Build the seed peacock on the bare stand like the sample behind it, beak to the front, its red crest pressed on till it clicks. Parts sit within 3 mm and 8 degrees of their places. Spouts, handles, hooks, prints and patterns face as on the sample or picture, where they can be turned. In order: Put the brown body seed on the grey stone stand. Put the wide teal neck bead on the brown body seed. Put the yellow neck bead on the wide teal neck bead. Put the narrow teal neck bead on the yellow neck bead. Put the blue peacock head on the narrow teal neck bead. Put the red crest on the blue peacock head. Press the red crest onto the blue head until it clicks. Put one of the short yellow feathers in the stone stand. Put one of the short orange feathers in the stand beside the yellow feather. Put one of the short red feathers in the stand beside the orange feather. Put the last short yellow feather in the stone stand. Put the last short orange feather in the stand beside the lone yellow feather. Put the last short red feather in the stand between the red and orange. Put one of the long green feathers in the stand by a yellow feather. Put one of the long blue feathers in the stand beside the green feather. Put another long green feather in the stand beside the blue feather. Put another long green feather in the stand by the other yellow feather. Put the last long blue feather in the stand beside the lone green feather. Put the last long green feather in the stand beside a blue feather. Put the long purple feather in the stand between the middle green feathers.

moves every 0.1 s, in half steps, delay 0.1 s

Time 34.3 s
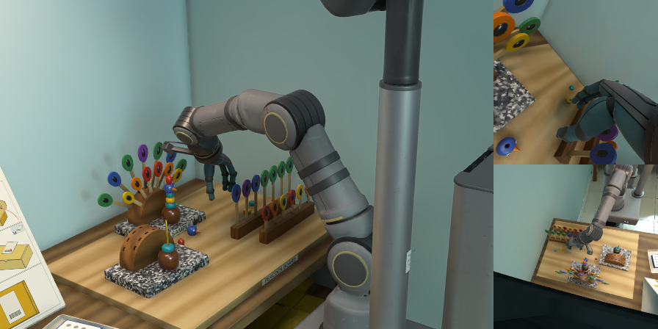C520 R484654621500600500555500584048t513509605i518569606m504569605e517585535

R564538578500508500500e501522547
R552528560500506500500
R536520544502506500500
R523510525
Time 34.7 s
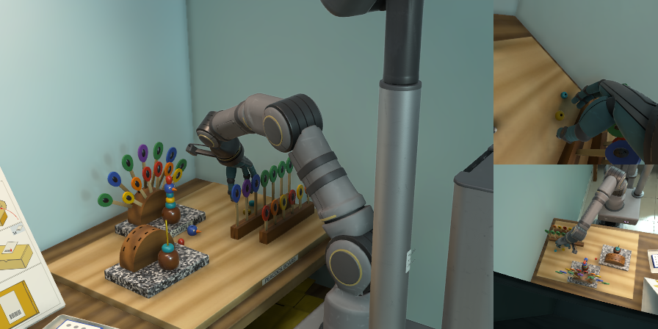C520 R493658631500600500558500582048t513509605i518569606m504569605e518589543

hold
R504500503500500500500
R500500500
hold
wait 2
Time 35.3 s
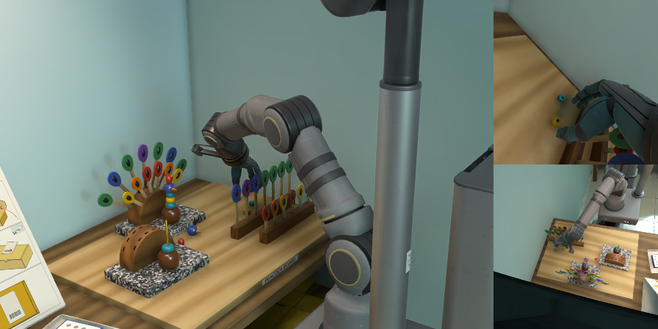C520 R494659632500600500558500581048t513509605i518569606m504569605e517589543

hold
R500500498
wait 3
R500506500t500506500i500496500m500495500
R500512500
R500526500i500495500
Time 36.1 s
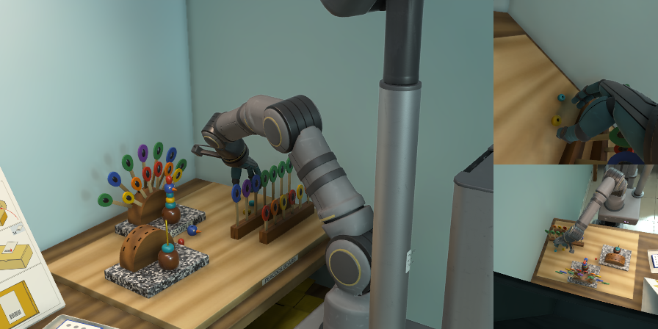C520 R494660632500600500558500581042t513512605i518567606m504566605e517589543

R500536500t500504500i500495500m500495500
R500542500i500497500m500499500
R500542500t500507499i500495499m500497500
R500534502t500500499i500498500m499500500
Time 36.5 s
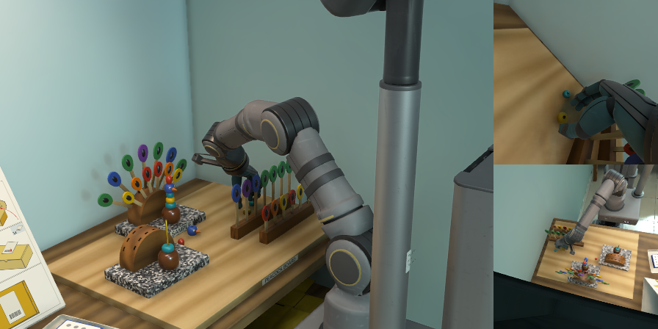C520 R494667632500600500558500581033t513517605i518562605m504563605e516591545

R500524500t500504499i500496499m500498500
R500512500t500498500i500501500m500499500
R500504500
hold
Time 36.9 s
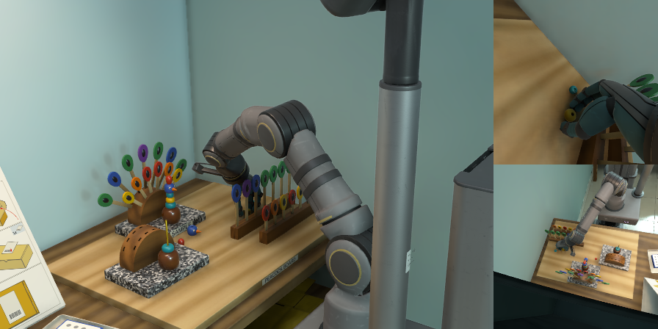C520 R494670632500600500558500581030t513518604i518560605m504561605e515592545

hold
hold
Rt500505500i500494500m500494500
Rt500511500i500490500m500490500
Rt500504500i500498500m500499500
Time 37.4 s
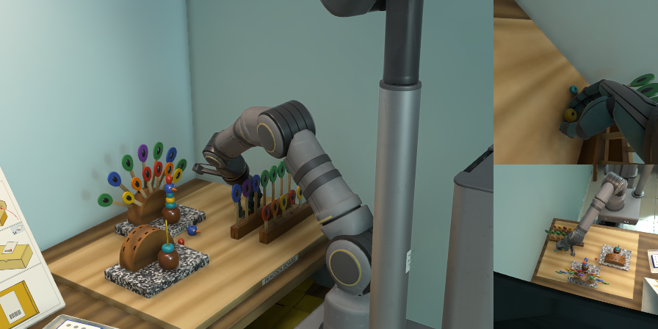C520 R494670632500600500558500581024t513521604i518557605m504557605e515592545

Rt501508499i500496499m500498499
Rt501509498i500495498m500498499
Rm500496499
Rt500505499i500496499
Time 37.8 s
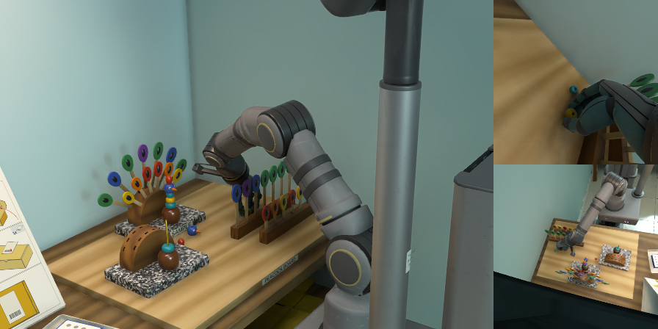C520 R494670632500600500558500581015t513527604i518554605m504555605e515592545

hold
Ri499495500
Rt500506498i499495499
hold
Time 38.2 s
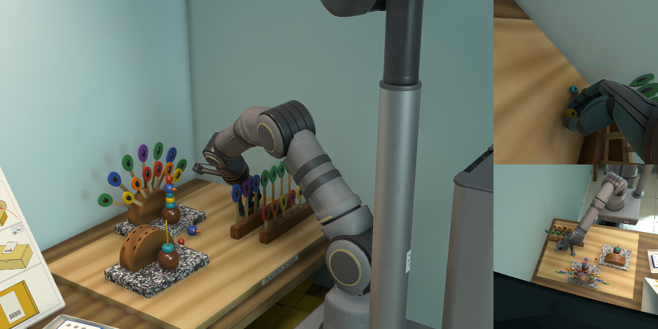C520 R494670632500600500558500581015t513526604i517554605m504554605e515592545

hold
R500494500t501507498i500495499m500497500
R500488500
R498478500
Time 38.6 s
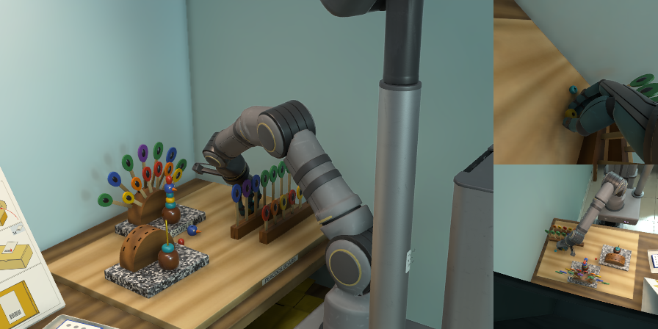C520 R494669632500600500558500581015t513526604i518553605m503554605e515592545

R494468497t501508498m500497499
R481458491
R466450481
R448444466
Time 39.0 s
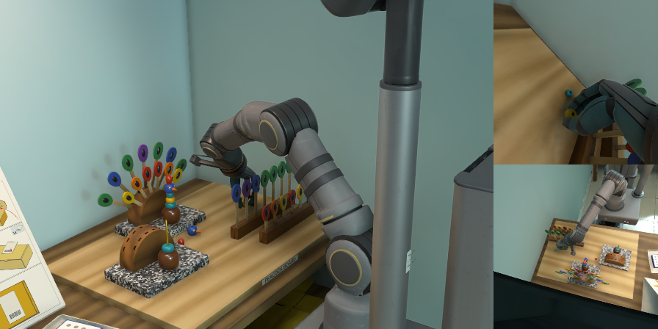C520 R490661629500600500558500581015t513526604i518554605m503554605e516590543

R434442450
R429440435
R430440427
R437440418
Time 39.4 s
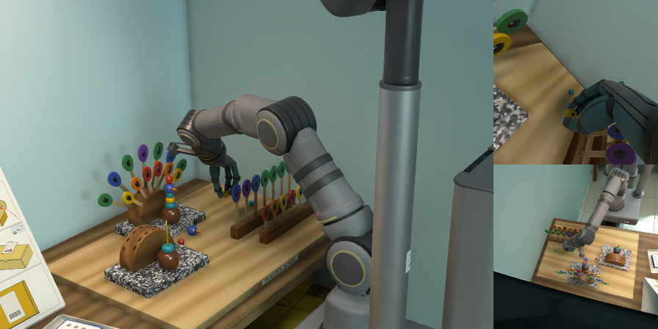C520 R478652619500600500558500581015t513526604i518554605m503554605e514588537

R442442413
R449444406
R451446404
R458450399
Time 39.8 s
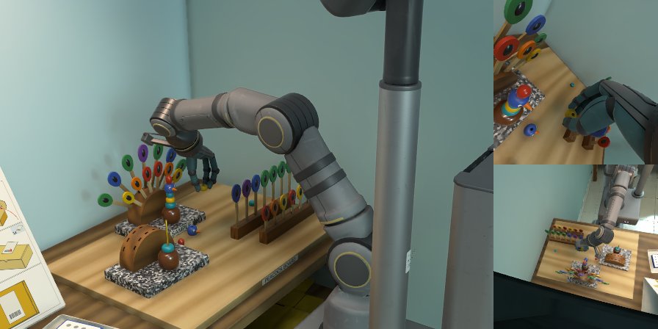C520 R467640600500600500558500581015t513526604i518554605m503554605e515584530

R460456397
R465462392
R467468390
R472480387
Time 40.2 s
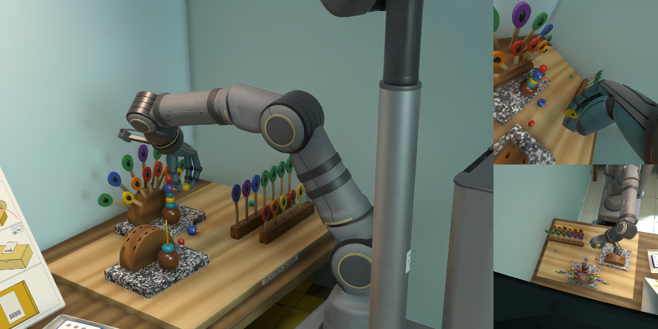C520 R461634582500600501558500581015t513526604i518554605m503554605e517582523

R476492389
R480506398
R484516413
R489520438
